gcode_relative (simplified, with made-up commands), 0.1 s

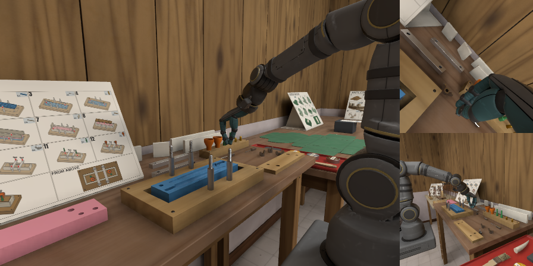R 442 -109 80, 0 0 -100, 100 -1 0, 0, tips 13 36 104, 20 44 106, 6 42 106. Base. Camera 31 473 238, 67 -72 -18, -74 -68 -1

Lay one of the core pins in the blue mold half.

G91 G1 X4.6 Y-6.8 Z3.0
M100 (thumb) 0.1 -4.6 0.9
M100 (index) 0.4 4.0 0.8
M100 (middle) 0.4 4.5 1.5
